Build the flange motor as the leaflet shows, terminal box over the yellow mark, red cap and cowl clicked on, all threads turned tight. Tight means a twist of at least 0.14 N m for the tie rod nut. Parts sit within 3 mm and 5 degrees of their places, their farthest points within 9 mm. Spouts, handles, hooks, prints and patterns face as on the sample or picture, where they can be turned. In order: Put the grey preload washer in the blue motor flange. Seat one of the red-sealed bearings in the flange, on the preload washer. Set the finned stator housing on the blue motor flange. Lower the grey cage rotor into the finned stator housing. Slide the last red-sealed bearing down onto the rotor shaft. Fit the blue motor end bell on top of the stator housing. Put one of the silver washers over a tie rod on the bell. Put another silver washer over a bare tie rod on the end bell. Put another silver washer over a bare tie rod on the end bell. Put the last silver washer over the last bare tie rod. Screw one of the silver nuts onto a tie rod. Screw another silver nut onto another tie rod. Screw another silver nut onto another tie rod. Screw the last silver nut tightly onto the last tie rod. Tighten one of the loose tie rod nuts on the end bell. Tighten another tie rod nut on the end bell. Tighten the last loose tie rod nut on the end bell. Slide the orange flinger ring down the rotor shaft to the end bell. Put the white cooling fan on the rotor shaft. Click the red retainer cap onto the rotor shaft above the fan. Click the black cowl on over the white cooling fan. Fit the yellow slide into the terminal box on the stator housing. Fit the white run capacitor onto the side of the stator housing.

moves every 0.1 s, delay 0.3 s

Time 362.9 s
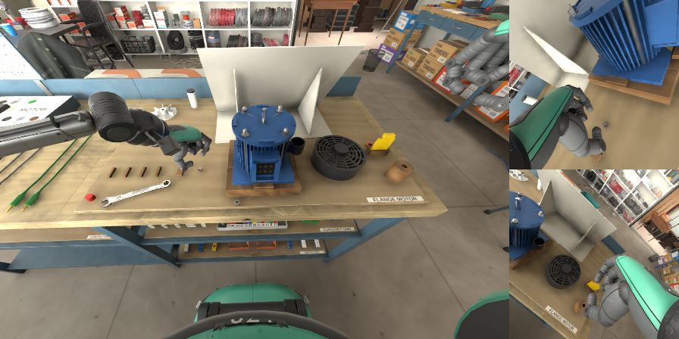C551 R577536312500600500479500598010t517529606i517566608m506543574r490541566l479539560e626535233 L457592331500600501446501416018t517477606i517429608m506456575r490460566l479461560e377536258 E498543

L501515503500498500500
L501518503500498500500
L501517502
L501513502500499500500
L501508502
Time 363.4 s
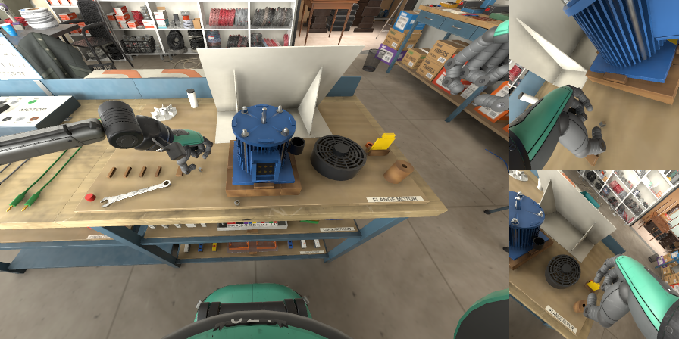C551 R577536312500600500479500598010t517529606i517566608m506543574r490541566l479539560e626535233 L458597332500600500448500415018t517477606i517429608m506456575r490460566l479461560e377538259 E498543

L502504504
L503502505e503498506
L503500505
L503499505
L502498503
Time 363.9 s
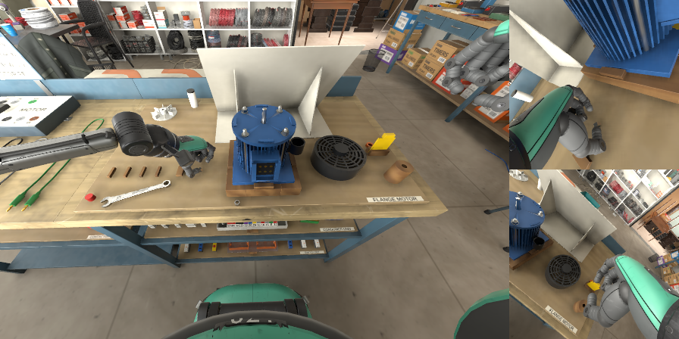C551 R577536312500600500479500598010t517529606i517566608m506543574r490541566l479539560e626535233 L458602334500600500449500414018t517477606i517429608m506456575r490460566l479461560e378540261 E498543

L500494499
L497490495
L496490494
L497492495
hold
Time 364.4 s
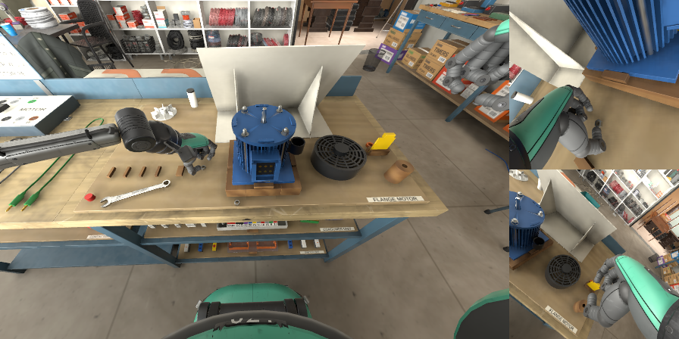C551 R577536312500600500479500598010t517529606i517566608m506543574r490541566l479539560e626535233 L459600334500600500449500414018t517477606i517429608m506456575r490460566l479461560e379538262 E498543

hold
hold
hold
Lt500499500i500502500
L501499501t501496500i501505500
hold
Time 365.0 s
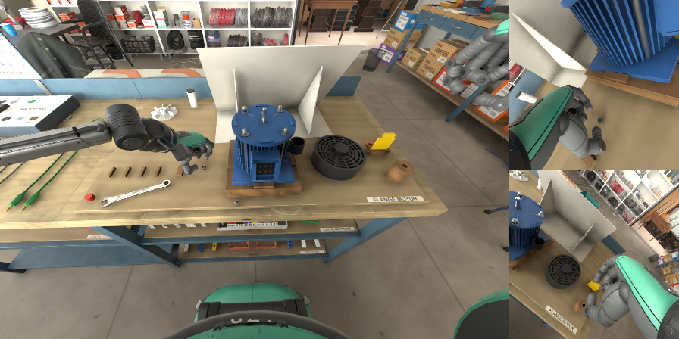C551 R577536312500600500479500598010t517529606i517566608m506543574r490541566l479539560e626535233 L458598333500600500449500414018t517477606i517429608m506456575r490460566l479461560e378538261 E498543

Lt500496500
Li500502500
L500500500t500499500i500503499m500500499l500500499
Lt500501500i500501500m500500499l500499500
Lt500499499i500503499
L500501500500502500500t500499500i500499500m500500501
L500503501500506500500
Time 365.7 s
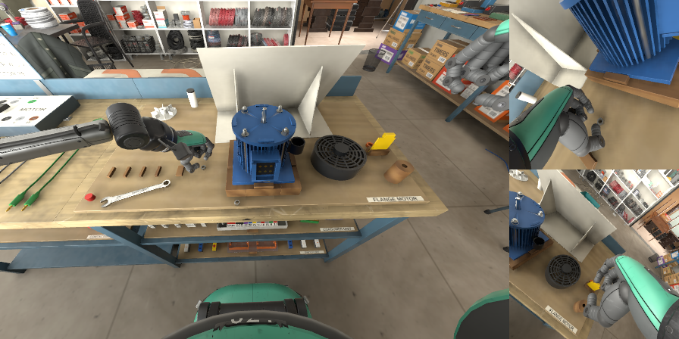C551 R577536312500600500479500598010t517529606i517566608m506543574r490541566l479539560e626535233 L459598333500600500449500414010t517471606i518436607m506457574r490460566l479461559e378538261 E498543

L500506501500508500500i500499501l500501500
L500510500500505500500
L500512500500502500500
L500511500
L500508500
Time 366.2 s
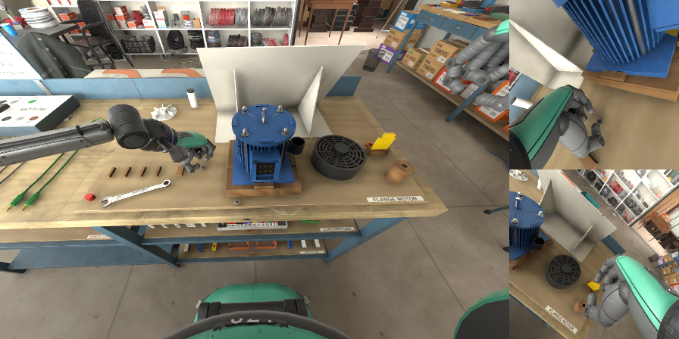C551 R577536312500600500479500598010t517529606i517566608m506543574r490541566l479539560e626535233 L459600334500600500442500419010t517471606i518435608m506457574r490460566l479461560e378538262 E498543

hold
hold
Li499499501
Lt500501501
hold
L499501500
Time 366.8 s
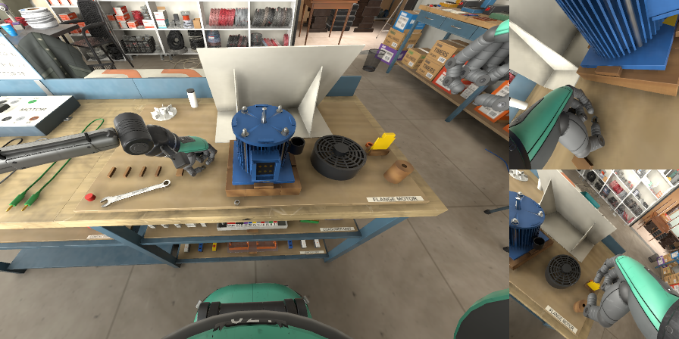C551 R577536312500600500479500598010t517529606i517566608m506543574r490541566l479539560e626535233 L459603334501600501441501419009t517471606i518436607m506457574r490460566l479461560e379540262 E498543

Lt500496500i500504501
hold
Lt500496500i500505500
Lt500497500i500505500
Li500505500
Lt500498500
Lt500502499i500501499
Lt501499498i501503498m500500498r500500499l500499499
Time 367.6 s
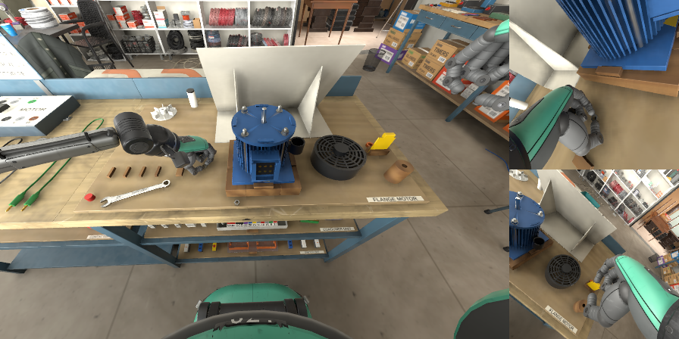C551 R577536312500600500479500598010t517529606i517566608m506543574r490541566l479539560e626535233 L459603334501600501441501419002t517466607i518440608m506457574r490460566l479461560e379540262 E498543

Lt501495497i501506497m500500497r500500497l501500497
Lt501494497i501507497m500500497l501499497
Lt500494498i501507498m500500497r500500497
Lm500500497r500500497l501500498
Li501507497m500500497l500500498
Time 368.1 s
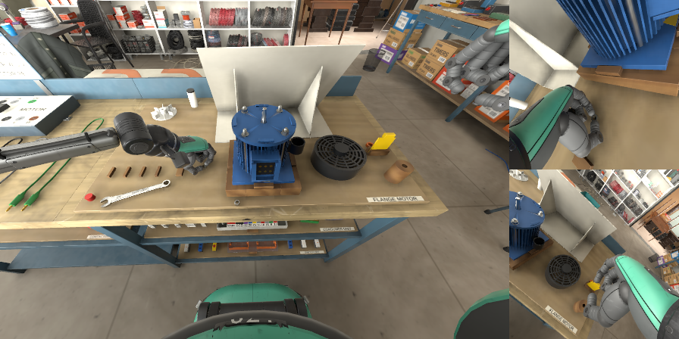C551 R577536312500600500479500598010t517529606i517566608m506543574r490541566l479539560e626535233 L459603334501600500441501419001t518465605i518441607m506457572r490460564l479461558e379540262 E498543

Lt501493497m500500497r500500497l500500498
Li502508497m500500497l500500498
L499499499m500500497r500499497l500499498
L499494499
L500487499m500499497r500499498l500499498
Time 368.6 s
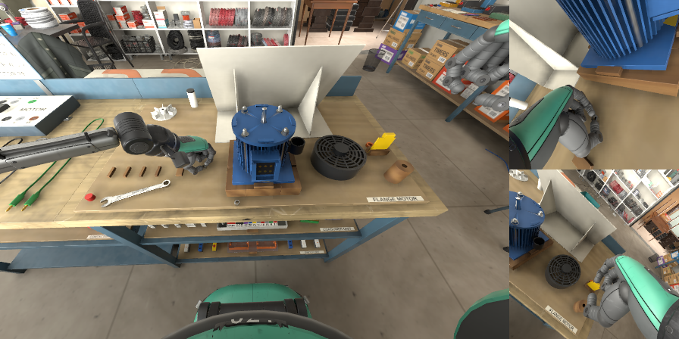C551 R577536312500600500479500598010t517529606i517566608m506543574r490541566l479539560e626535233 L459603334500600500441501419001t517465606i518441607m506456567r490460560l479460554e379540262 E498543

L501479500
L504475501500498500500
L507472501500494500500m500499499r499499499l500499499e502489505
L511467501500490500500e505487509
L514460502500487500500e508485513
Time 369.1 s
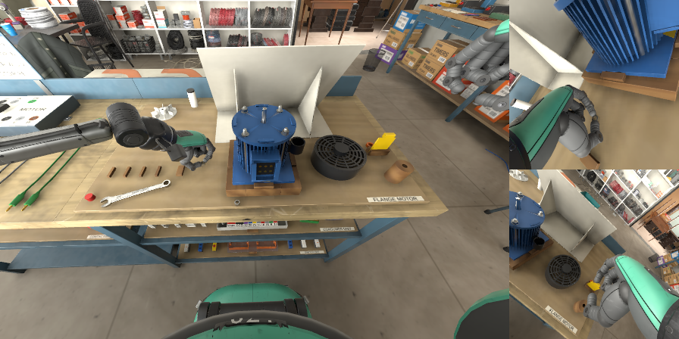C551 R577536312500600500479500598010t517529606i517566608m506543574r490541566l479539560e626535233 L459597334500600500442500419001t518465606i520442608m506456563r490459557l478459552e378538261 E498543

L517454503500485500500
L519451503500484501500
L520451504500483501500
L522452504500482500500
L524457504500482500500e528473525
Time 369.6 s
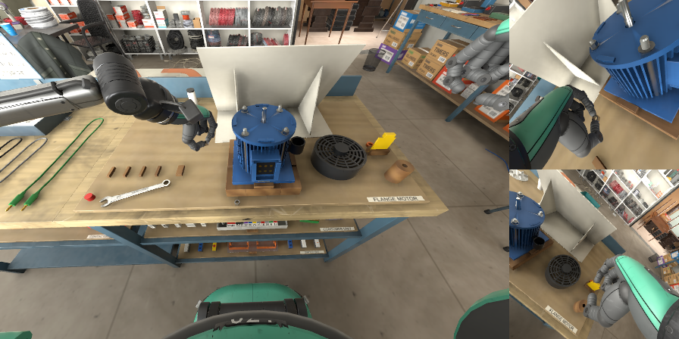C551 R577536312500600500479500598010t517529606i517566608m506543574r490541566l479539560e626535233 L466577335501600501460501408002t518465606i520442608m506455562r490458556l478458551e381531267 E498543

L527463504500483500500
L531470505500484500500
L537477507500484500500
L543484508500483501500
L549492509500483501500
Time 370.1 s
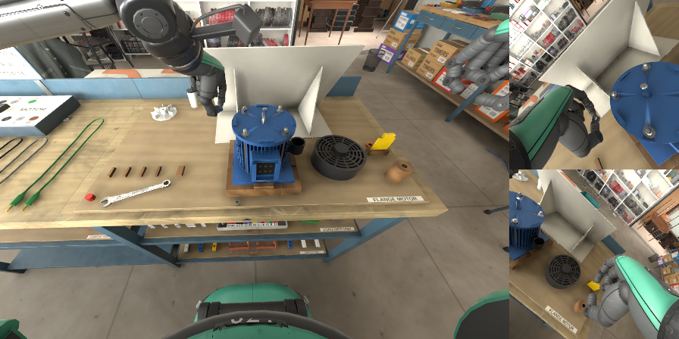C551 R577536312500600500479500598010t517529606i517566608m506543574r490541566l479539560e626535233 L480553338501600501494501400002t518465606i520442608m506455562r490458556l478458551e398518282 E498543

L549498508501485500500e557489519
L543500507501487500500e552490512
L532501505501490500500
L522505503500493500500
L512507502500496500500
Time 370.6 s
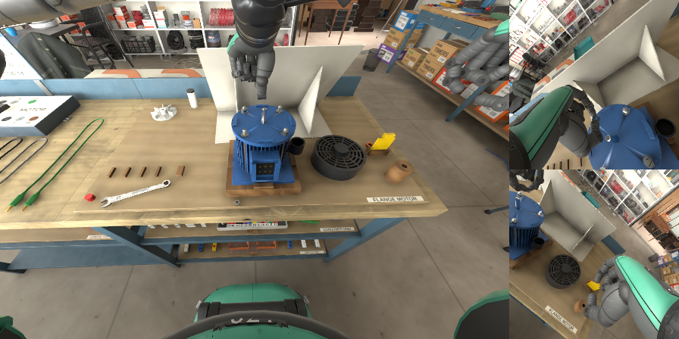C551 R577536312500600500479500598010t517529606i517566608m506543574r490541566l479539560e626535233 L502549341500600501520501402002t518465606i520442608m506455562r490458556l478458551e422512292 E498543

L505510501501498499500
L501508500t501494497i500508495r500499500
L500504500
hold
hold
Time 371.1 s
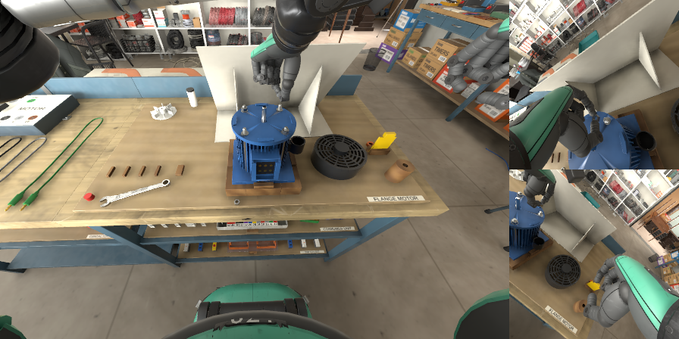C551 R577535312500600500479500598010t517529606i517566608m506543574r490541566l479539560e626535233 L510552343500600501530501405002t518465606i520442608m506455562r490458556l478458551e435510295 E498543

L502503501
L503506501
L503508501
L502507501
L501505501
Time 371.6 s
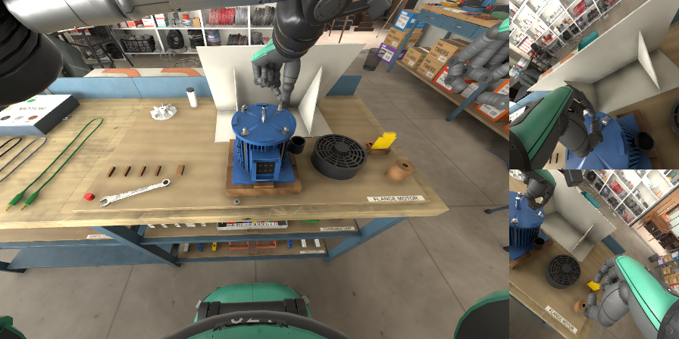C551 R577536312500600500479500598010t517529606i517566608m506543574r490541566l479539560e626535233 L511553343501600501530501404002t518466606i518442608m506455562r490457556l478458551e435511295 E498543

L500502500
hold
hold
hold
hold
L500501500
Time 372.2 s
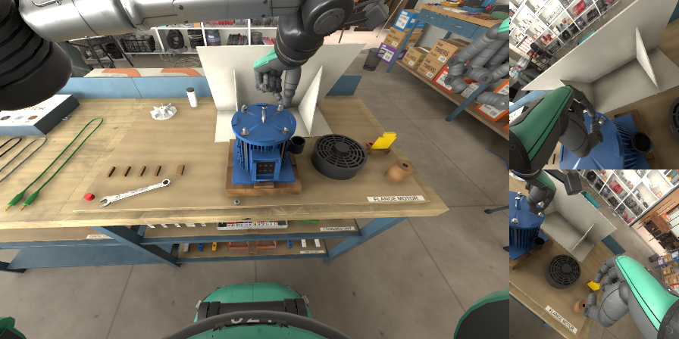C551 R577536312500600500479500598010t517529606i517566608m506543574r490541566l479539560e626535233 L512556343501600501530501404002t518466606i518442608m506455562r490457556l478458551e436513296 E498543

L499503500
L499504500
L500504500
L500504500
L500504499
hold
L500500500
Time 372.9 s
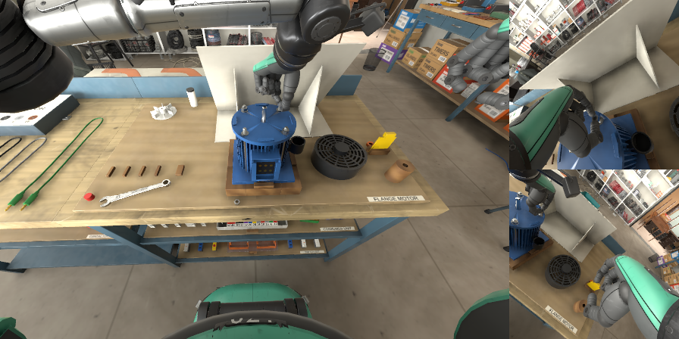C551 R577536312500600500479500598010t517529606i517566608m506543574r490541566l479539560e626535233 L512558344500600501530501404002t518466606i518442608m506455562r490457556l478458551e436514296 E498543

hold
hold
L500501500
L500502500
hold
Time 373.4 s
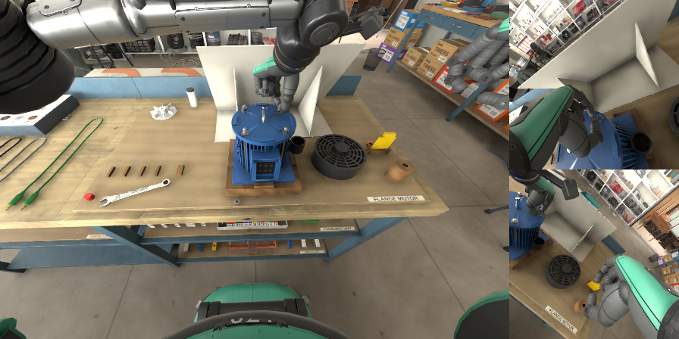C551 R577536312500600500479500598010t517529606i517566608m506543574r490541566l479539560e626535233 L511558344500600501530501404002t518466606i518442608m506455562r490457556l478458551e436514296 E498543

hold
L500501500499519501500t501491497i502510494e484500498
L500501501499539501500t501491496i502510493
L500501501500548500500i502511493
L501501501500548500500e465515495
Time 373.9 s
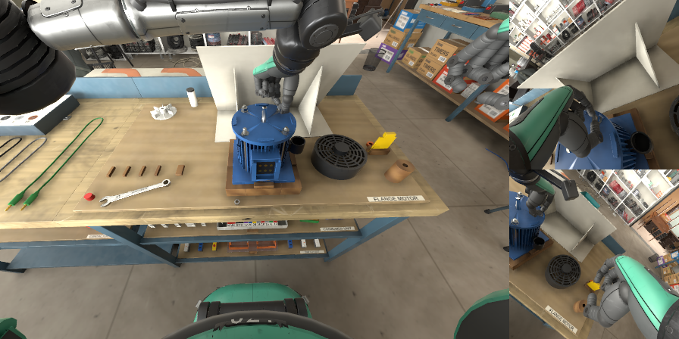C551 R577536312500600500479500598010t517529606i517566608m506543574r490541566l479539560e626535233 L511559344500600501527501404002t518466606i518442608m506455562r490457556l478458551e436514296 E498543

L501500501500549500500
L502500500500549500500
L502500500500548499500
L502500499500548499500e498519502
L502500499501549500500
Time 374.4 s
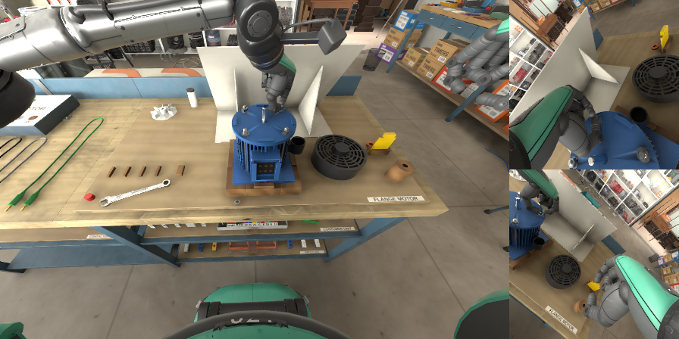C551 R577536312500600500479500598010t517529606i517566608m506543574r490541566l479539560e626535233 L512559345500600501445500416002t518466606i518442608m506455562r490457556l478458551e420520294 E498543

L503499499501549500500
L502499498500548500500
L502499498500545500500
L501499498500530500500
hold
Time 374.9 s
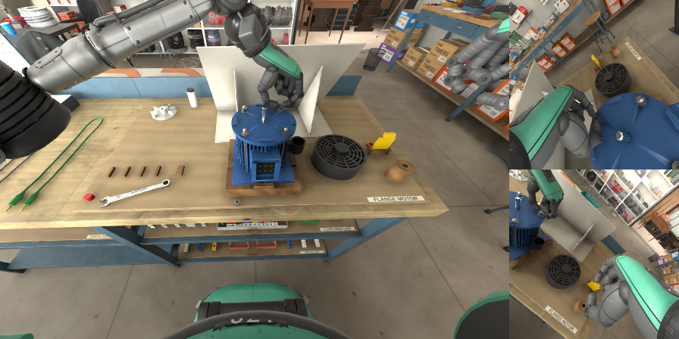C551 R577536312500600500479500598010t517529606i517566608m506543574r490541566l479539560e626535233 L513559345500600501400500496002t518466606i518442608m506455562r490457556l478458551e425531297 E498543

L500499498501502500500
hold
hold
L499500499500501501500t501492497i502508495
L499500499500503501500t500497499i500503498
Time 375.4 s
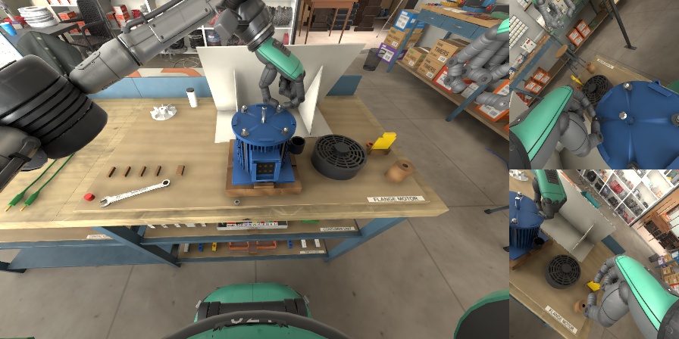C551 R577536312500600500479500598010t517529606i517566608m506543574r490541566l479539560e626535233 L513559345501600501403501523002t518466606i518443608m506455562r490457556l478458551e431532298 E498543

L500500499500500501500t500501500i500499500e500496500
L500501499501494500500t500502500
L499501500501475500500t500502500i499497500
L498501501500457501500t500503500i499497500
L497500500500448500500t500506500i499493500m500501502r500501501l500501501e464485489
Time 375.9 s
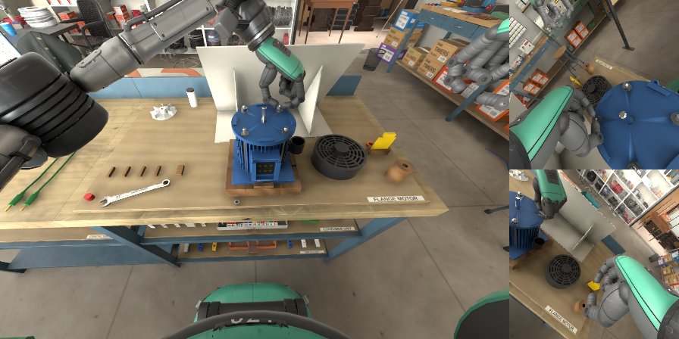C551 R577536312500600500479500598010t517529606i517566608m506543574r490541566l479539560e626535233 L513559345500600501403500523003t518467607i518443607m506455562r490457556l478458551e432532298 E498543

L498500499500448499500t500505500i499493500m500501505r500502504l500500503
L498499498500448499500t500502500m500500506r500501503l500501504
L499500499500448499500m500500506r500501507l501503504
L499500499500447499500m500500506l501502505
L499500499500446500500m500501505e522476502
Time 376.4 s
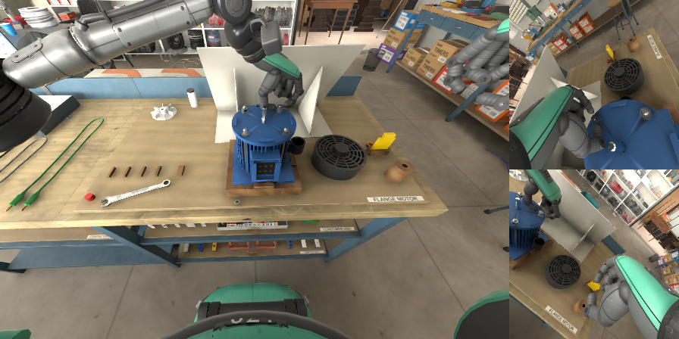C551 R577536312500600500479500598010t517529606i517566608m506543574r490541566l479539560e626535233 L512560345500600501415500448013t517473607i517434608m506456566r490459559l478458553e418527295 E498543

L499499499500445500500r500500502
L500499499500444500500l500500501
L500499498500444500500r500500501e549488505
L500499498499445501500
Re500499500 L501499498499445501500l501500501e555491498
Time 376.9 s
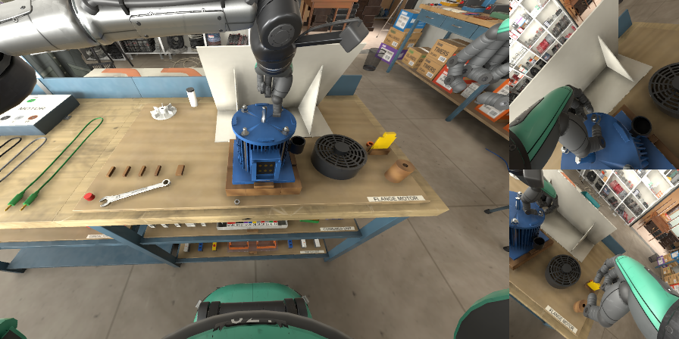C551 R577535312500600500479500598010t517529606i517566608m506543574r490541566l479539560e626535233 L512559344501600501504501400013t518473607i517433608m506456574r490460565l478461559e429514295 E498543

L502500497499445500500t500498500i500502500e556494495
L502499497500445501500t500497499i500502499
Re500500500 L501501497499447501500t500499500i500501500e555499487
L501501498499463500500t500497499i501503499l500500499e540494487
Lt500492497i501508497m500500497r500500497l500500498
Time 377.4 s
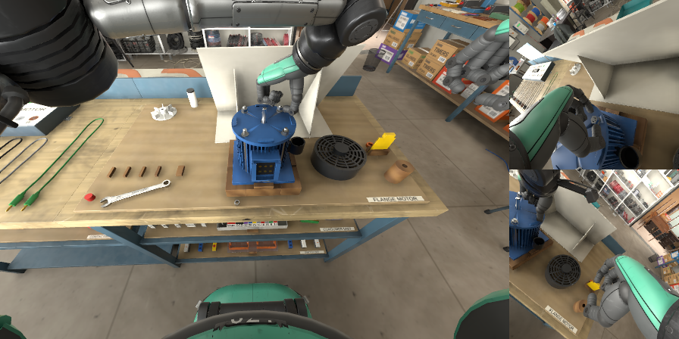C551 R577536312500600500479500598010t517529606i517566608m506543574r490541566l479539560e626535233 L512560344501600502580500441012t518472606i517434608m506456574r490459566l479461560e450511295 E498543

L500499499500497500500t501487494i502513494l501500497
Lt500503501i500498501m500500501r500500501l500500501
Li499494503r500500502
Lt500506502i499493503r500500502
L500500502500502500500t500503501i500498501m500500501
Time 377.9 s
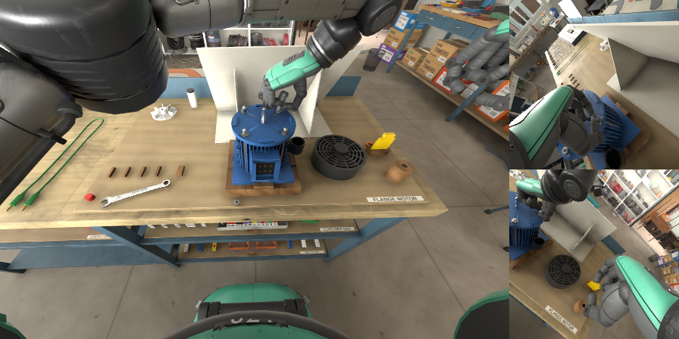C551 R577536312500600500479500598010t517529606i517566608m506543574r490541566l479539560e626535233 L512560343500600501598500480002t518466604i519441605m506457571r490460563l479461557e466511291 E498543

L501500504500504500500t500499500i500502500
L501499504500502500500t500495500i500505500
L500499502500498500500i500505500
L500500500500499500500i501505500
L500500499500503500500t500498500i501505500
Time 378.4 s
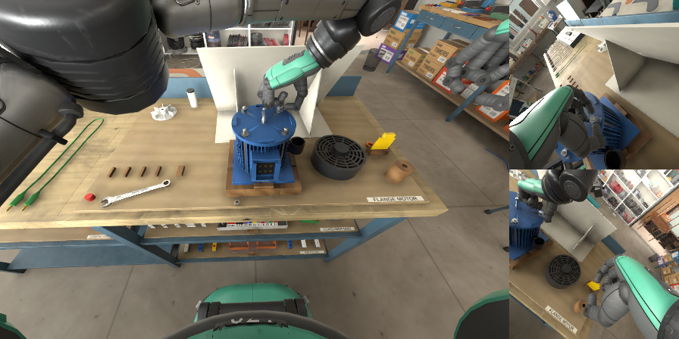C551 R577536312500600500479500598010t517529606i517566608m506543574r490541566l479539560e626535233 L512560344500600501597500477009t518470606i518436608m506457574r490460566l478461560e466511291 E498543

L499500500500520500500t500503500i501505500e476500507
L499500500500540500500t500499498i500504497l500500499
L498500501500551500500t501492495i502508494m500500497r500500497l501500497
L499499500500554500500t501486493i502512492
L498498500500554500500m500500497r500500497l501499497
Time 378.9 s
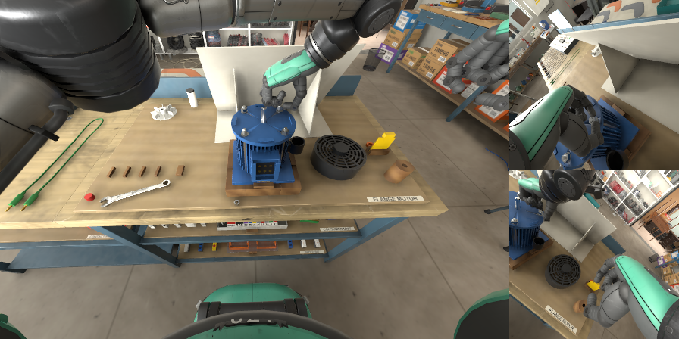C551 R577536312500600500479500598010t517529606i517566608m506543574r490541566l479539560e626535233 L512560344500600501592501460003t518468606i519443609m506457574r490460566l478461560e463511292 E498543

L497498501500554500500t500486494i500512493m500500497r500500497l501499498
L497497502500553499500m500500497l500500498
L496498502500553499500t501486494i499511494m500500497r500500497l500500498e451511496
L496498503500553499500t500486493i500512492m500500497l500500498e457514495
L495498503500554500500t500487493m500500497r500499497l500499498e463521496
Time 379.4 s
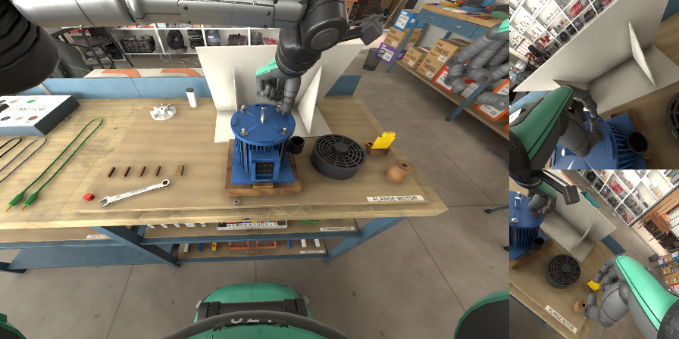C551 R577536312500600500479500598010t517529606i517566608m506543574r490541566l479539560e626535233 L513560344499600501518501402000t519463605i522447606m506457569r490460561l479460555e437508294 E498543

L494498505500553499500t499487493i502513492m500500497l500499498e475524499
L494497506499551499500
L495497507499550499500t499488493m500499498r500499498l500499499
L495498508500551499500t499486492i503514490l500499499
L496498509500552498500t499486491m500499499
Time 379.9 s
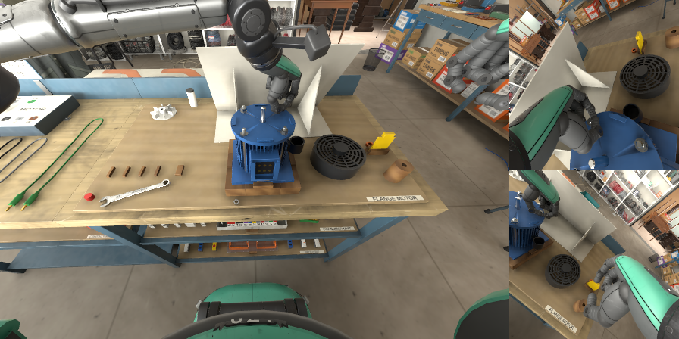C551 R577536312500600500479500598010t517529606i517566608m506543574r490541566l479539560e626535234 L513560344499600501428500430000t521459605i520450607m506456565r490459558l478459552e418517294 E498543

L497498509499552499500i503514489r499499499e535513510
L497498510498541499500t498489492i503511491m500500501r499499500l500500501e535501507
L498498510499522499500t496499498i500499496m500501505r500502503
Lt496511500i499487499m500501510r500502506l501502504
L499497510499498499500t495515502i498484500l501503507
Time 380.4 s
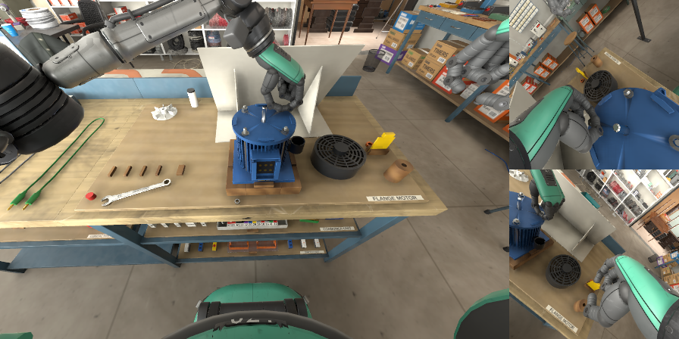C551 R577536312500600500479500598010t517529606i517566608m506543574r490541566l479539560e626535234 L513560344499600502401499515000t522458606i519450608m507455563r490458556l478458551e426529298 E498543

L500498509498483499500t493518504i498487499
L500501505498462500500t494511501i499493500m500500502r500500502
L499500500499450500500t499502499i500499500r500500502l500500502e464483489
L498498497500447499500r500500502
L498499497500448499500r500500502
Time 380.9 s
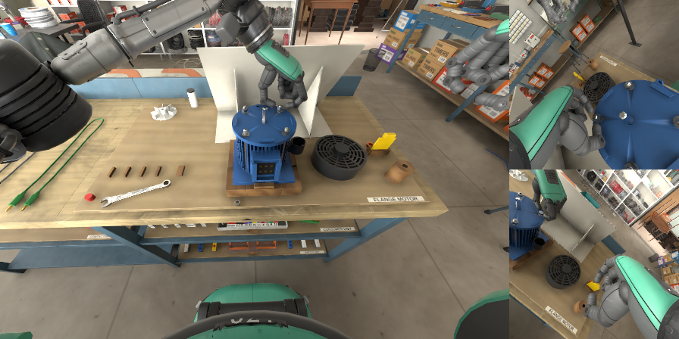C551 R577536312500600500479500598010t517529606i517566608m506543574r490541566l479539560e626535233 L513560346500600502401500510014t517473608i517433607m507456573r490460562l479461558e429528297 E498543

L500501498499449499500t501499500r500500502
L500501500499449499500e508469494
L500500500500447500500
L500499499500446500500
L500499498500445500500
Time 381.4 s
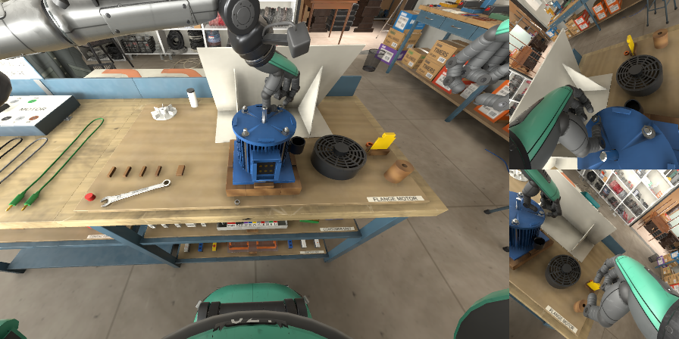C551 R577536312500600500479500598010t517529606i517566608m506543574r490541566l479539560e626535233 L512560345500600501432501426013t517473606i517433607m507457574r490460565l478461560e417517293 E498543

L500499499500444500500e548484502
L500500499500444500500
L501499499500445501500
L501500498499445501500e552514503
L501500498499445500500t500499500
